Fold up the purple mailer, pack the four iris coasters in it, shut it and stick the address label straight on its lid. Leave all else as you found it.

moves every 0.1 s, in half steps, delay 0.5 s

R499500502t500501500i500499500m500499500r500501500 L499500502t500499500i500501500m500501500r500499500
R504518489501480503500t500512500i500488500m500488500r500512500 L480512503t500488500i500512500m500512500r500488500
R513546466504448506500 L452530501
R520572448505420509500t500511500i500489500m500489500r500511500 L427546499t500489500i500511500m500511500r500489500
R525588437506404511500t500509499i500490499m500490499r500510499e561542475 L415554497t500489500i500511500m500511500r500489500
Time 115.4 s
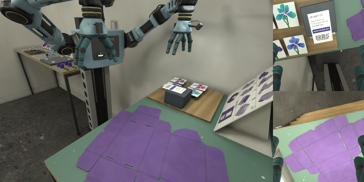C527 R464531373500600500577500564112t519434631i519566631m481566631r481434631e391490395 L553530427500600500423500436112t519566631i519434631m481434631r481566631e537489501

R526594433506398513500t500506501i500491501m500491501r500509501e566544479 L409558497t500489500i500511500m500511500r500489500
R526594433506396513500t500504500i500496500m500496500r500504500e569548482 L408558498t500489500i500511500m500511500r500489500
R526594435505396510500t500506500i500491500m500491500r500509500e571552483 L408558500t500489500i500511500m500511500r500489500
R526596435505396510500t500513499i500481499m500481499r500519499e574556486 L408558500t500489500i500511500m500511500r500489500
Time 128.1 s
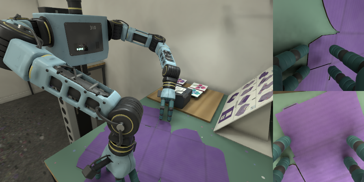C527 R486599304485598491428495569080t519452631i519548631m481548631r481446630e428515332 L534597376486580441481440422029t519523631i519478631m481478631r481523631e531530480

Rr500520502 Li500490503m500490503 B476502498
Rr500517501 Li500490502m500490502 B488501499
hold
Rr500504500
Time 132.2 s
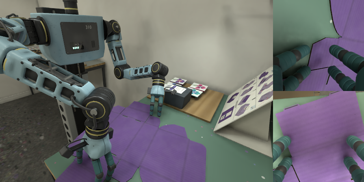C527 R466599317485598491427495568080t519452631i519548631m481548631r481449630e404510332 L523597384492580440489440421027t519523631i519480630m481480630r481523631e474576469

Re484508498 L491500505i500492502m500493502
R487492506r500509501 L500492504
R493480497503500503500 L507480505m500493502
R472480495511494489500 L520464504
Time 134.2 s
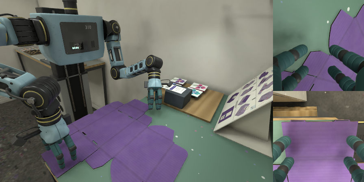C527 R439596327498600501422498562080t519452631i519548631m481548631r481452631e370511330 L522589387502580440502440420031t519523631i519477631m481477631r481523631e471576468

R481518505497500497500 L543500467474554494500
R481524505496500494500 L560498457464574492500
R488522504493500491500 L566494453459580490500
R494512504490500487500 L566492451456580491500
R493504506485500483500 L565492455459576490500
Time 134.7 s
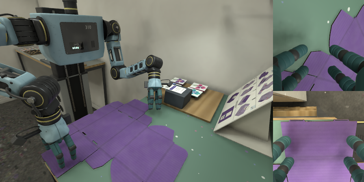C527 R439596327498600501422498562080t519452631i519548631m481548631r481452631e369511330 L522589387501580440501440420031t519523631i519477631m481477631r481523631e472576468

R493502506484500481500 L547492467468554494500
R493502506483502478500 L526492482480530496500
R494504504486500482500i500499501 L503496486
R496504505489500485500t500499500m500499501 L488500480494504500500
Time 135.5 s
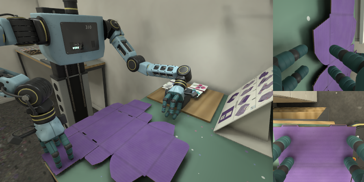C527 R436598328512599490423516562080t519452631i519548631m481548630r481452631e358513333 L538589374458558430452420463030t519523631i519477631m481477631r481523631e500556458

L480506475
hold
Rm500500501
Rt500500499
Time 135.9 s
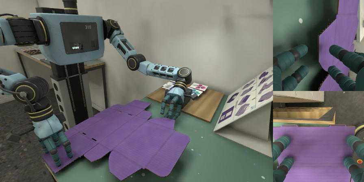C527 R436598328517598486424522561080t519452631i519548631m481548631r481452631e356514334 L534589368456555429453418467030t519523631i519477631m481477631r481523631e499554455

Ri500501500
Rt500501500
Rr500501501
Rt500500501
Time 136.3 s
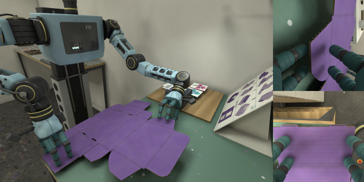C527 R436598328517598486424521561080t519452631i519548631m481548631r481452631e356514334 L531590364455552428454417469030t519523631i519477631m481477631r481523631e498554453

hold
L502500501
hold
Rm500501500
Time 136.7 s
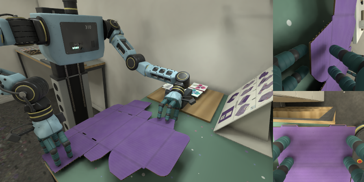C527 R436598328517598487424521561080t519452631i519548631m481548631r481452631e356514334 L531591364455552428454417468030t519523631i519477631m481477631r481523631e498554453

Rr500499500
Rt500503500i500494500m500495500r500505500
Rt500505500i500491500m500492500r500508500
L499498502498500499500t500495500i500505500m500505500r500495500
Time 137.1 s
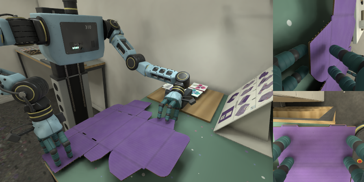C527 R436598328517598487424522561080t519452631i519548631m481548631r481452632e356514334 L531591364455552428455417468030t519523631i519477631m481477631r481523631e498553453

Ri500494500m500494500r500505500 L499498502497500497500
Rt500501500i500497501m500497501r500502500 L500498500i500505500m500505500
Rt500499500i500499501m500498501r500499500 L500498500497500497500t500495500i500505500m500505500r500495500
Rt500498500m500499501 Lt500495500i500505500m500505500r500495500
Ri500500501r500498500 Lt500495500i500505500m500505500
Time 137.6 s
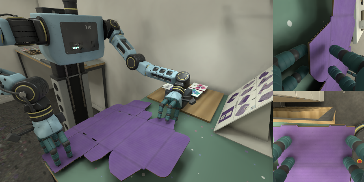C527 R435598328517598487424521561075t519455631i519546631m481546631r481455631e356514334 L531590364455552428454417469029t519522631i519477631m481477631r481522631e498553453

Rt500498500m500499500r500497500 Lt500495500i500505500m500505500r500495500
Lt500495500i500505500m500505500r500495500
Rt500499500 Lt500495500i500505500m500505500r500495500
R503510499502502501500t500498500i500502500m500501500r500495500 L499498502499500497500t500495500i500505500m500505500r500495500
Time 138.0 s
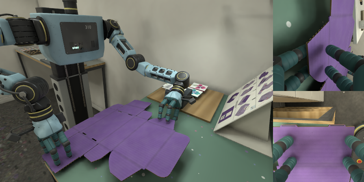C527 R436598328517598487424521561074t519456631i519546631m481547631r481457631e356514334 L531590364456552427453417470016t519516631i519483631m481483631r481516631e497554453

R503514497507500509500r500494500 L499496502492502493500t500495500i500506500m500505500r500495500
R503514497507500509500m500502500r500493500 Lt500500499i500500499m500501500r500498500
Ri500503500r500493500 Lt500495497i500510495m500508496r500491496
Rr500493500 Lt500490494i500519490m500516491r500483491
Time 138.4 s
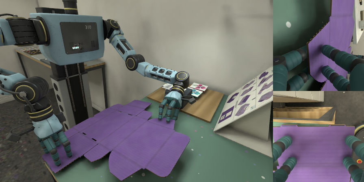C527 R436598328517598486424521561076t519454631i519546631m481547631r481457631e356514334 L531590364456552427453417470006t519510631i519488631m481489631r481511631e497554453

R500512500500502500500r500493499 L500498500498500499500t500486493i500524487m500522487r500478487
Rr500493499 Lt500488494i500522488m500520489
hold
R500500500500500500500r500501500 L500500500r500480489
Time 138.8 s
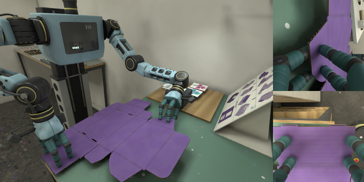C527 R436598328512599490423516561079t519452631i519547631m481548631r481454631e359513333 L531590364457551425450418473002t519507630i519489632m481491631r481510632e497556454

Ri500503500r500504501
hold
hold
hold
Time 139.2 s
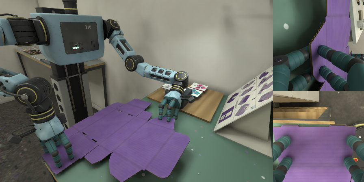C527 R436598328511599490423515562079t518452631i519548631m481548631r481448631e360513333 L531590364457550425450417474000t519505629i519491631m481493630r481508630e496556454

Rr500501500
R499506504i500499500m500499501 L499498508498500499500
R499514504501500503500i500498500 L497494512495500496500
R501518503507500509500 L495490513487502489500
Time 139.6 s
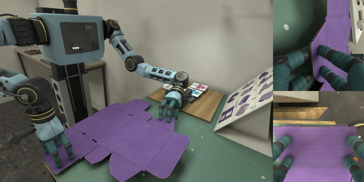C527 R436598327511599491423515562081t519452631i519550631m481549631r481451631e360513333 L531590364457550425450417474000t519505629i519491631m481493630r481508630e496556454

R502522501511502515500r500502500 L493484512477502482500
R503526499512502518500t500501500 L489476513467504474500
R503526499513502516500r500503500 L483466517459506467500
L471452525451508460500
Rt501502500m500499501r500503500 L461440534444510450500
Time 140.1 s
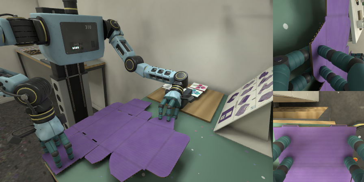C527 R436598328510599492422513561082t518451631i519549631m481548631r481450631e361513333 L531589365458549424448418476000t519505629i519491631m481493630r481508630e495558455

R497522503499504502500i500498501 L449434542438512446500i500522488m500517491
L442436548437514441500
Ri500497501m500497501 L437446552439516442500
L432456553442516441500
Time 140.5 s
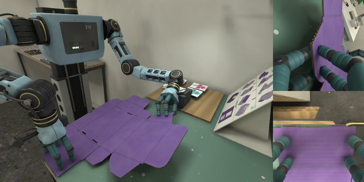C527 R437599327501600500421501561082t518451631i519549631m481549631r481451631e367512331 L528584367463539416434425494000t519505629i519491631m481494630r481508630e488566460

Rt501502501m500496501r500502501 L429468554443516441500
Ri500497501 L426478557446514440500
L424490558447514438500
Ri500496501m500495501 L423500560448516435500
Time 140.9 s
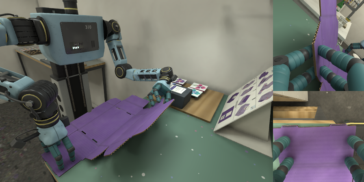C527 R437599327500600500421501561082t519451631i519549631m481550631r481452630e367513331 L520573374467520408415452520000t519505629i519492631m481494630r481508630e476575468

L423512560449518433500
L423524560450518431500
Rt500503501m500495501r500503501 L426536557450520429500e461504534
L429548554453520428500
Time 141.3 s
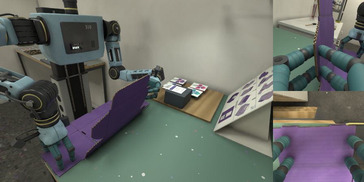C527 R437599328500600500421500561082t519451631i519549631m481550631r481452631e367513331 L508569384464503407407492536000t519505629i519492630m481494630r481508630e464579475

Rt500504501m500495501 L439558547459518430500
Rm500495501 L448562540463516434500
Rr500504501 L462558530470512445500i500520490
Rt500505500 L475550520478510457500
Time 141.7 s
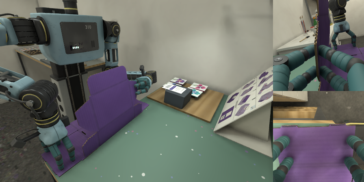C527 R437599328500600500421500561081t519451631i519548631m481549631r481451631e368512331 L495571394455492411417539539000t519505629i519492630m481494630r481508630e455581482

Rr500505501 L487534512487506473500
Rt500506500m500495501 L499516504497502490500
L518488488514498518500
Rm500494502 L537460471530494544500
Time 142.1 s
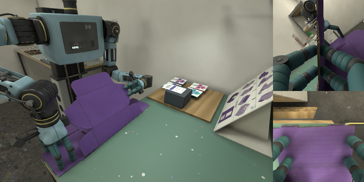C527 R437599328500600500422500562081t519450631i519548631m481549631r481451631e368513331 L486579402444491418441575531000t519506630i519493630m481494630r481507630e452581487

R498522499500500500500 L555444457542488568500
Rt500502501r500506501 L567442445547482578500
L576450437552478582500e523496453
Rm500494501 L583460431554480581500
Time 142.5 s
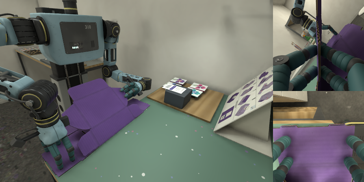C527 R437599328500600500422500563078t519453631i519548631m481549631r481451631e368513331 L484582403442492419448581529000t519506630i519493630m481494630r481507630e452581488

Rt500501500 L583474430556482578500
Rr500505500 L579486434554486571500
L558494452539490549500
Rt500500501m500493501 L531498471521494528500
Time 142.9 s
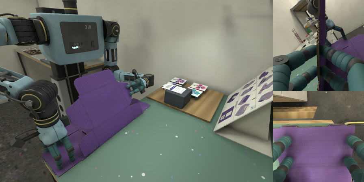C527 R437599328500600500422500563078t519454631i519548631m481549631r481452631e368512331 L494572396452492413420546540000t519506630i519493630m481494630r481507630e456581483

Rt500499501
hold
hold
Rt500499500m500493501
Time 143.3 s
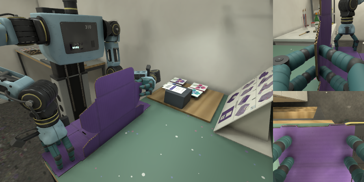C527 R437599328500600500422500563078t519454631i519548631m481549631r481452631e367512331 L506569386460500409409499540000t519506629i519493630m481494630r481508630e464579476

Rt499498500r500502501
hold
Rr500501501 L500504494
Rm500493501r500501500 L501504492
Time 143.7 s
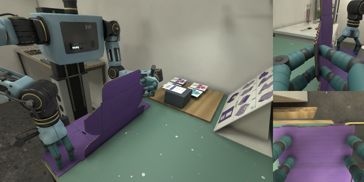C527 R437599328500600500422501563078t519453631i519548631m481548631r481454631e367512331 L508569384461501408408493539000t519506629i519492631m481494630r481508630e465579475

Rt500498500
Rr500501500
Rr500500501
Rr500500501
hold
Rt500498499r500499500 L501502496
Ri500499501
hold
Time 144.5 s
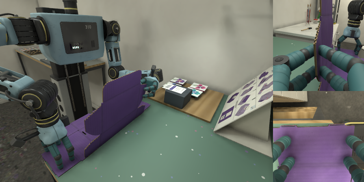C527 R437599328500600500422500563079t518452631i519547631m481548631r481453631e367512331 L508569384461501408408493539000t519506629i519492631m481494630r481508630e466579475

Rt500501500
Rr500498501 L501502498500500500500t500488494i500520489m500516492
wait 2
Rr500497501
Ri500499500 Li500519489
Lt500494498i500510496m500508497r500491496
Rr500496500 Lt500501500i500499500m500499500r500501500
Lt500503500i500498500m500498500r500503500
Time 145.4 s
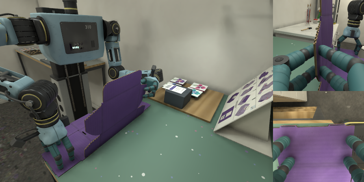C527 R437599328500600500422500563079t518452631i519547631m481548631r481453631e367512331 L508569384461501408408493539000t519506629i519492631m481494630r481508630e466579475

Ri500500501 Lt500504500i500496500m500496500r500504500
Rm500494501 L500500496t500512501i500490500m500489500r500511500
Li500488499m500488500
Rr500495501 Lt500509501i500489499m500491500
Ri500501501 Li500496499
Rm500495501 Li500500501
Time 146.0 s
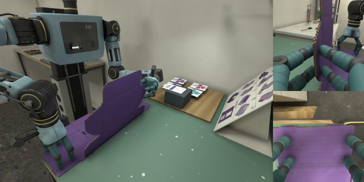C527 R437599328500600500422500562079t518452631i519547631m481548631r481453631e367513331 L508569384461501408408493539003t519508630i519489631m481491630r481510631e466579475

hold
Rr500494500 L504506500505494504500
Rm500495500 L508510501510486508500i500502500
Ri500501500 L515510506513480511500
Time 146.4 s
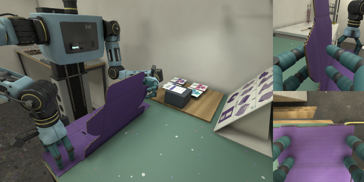C527 R437599328500600500422500562079t518452631i519547631m481548631r481453631e367512331 L508569384461501408408493539025t519519631i519478630m481481631r481520631e466579475

Rr500493499 L522506509515480512500
R499514497 L532506517514482514500
R499498497r500493499 L540504524514484514500
R499492497i500502501 L536504523512488513500
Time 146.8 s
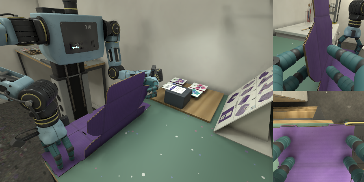C527 R437599328501600500422500562079t518452631i519547631m481548631r481453632e367512331 L509569384464503407407491536025t519520631i519479632m481480631r481520631e465579475

Rm500497501
Ri500501500m500499500r500501500
Ri500499499m500503500r500504500
R499496504m500504499
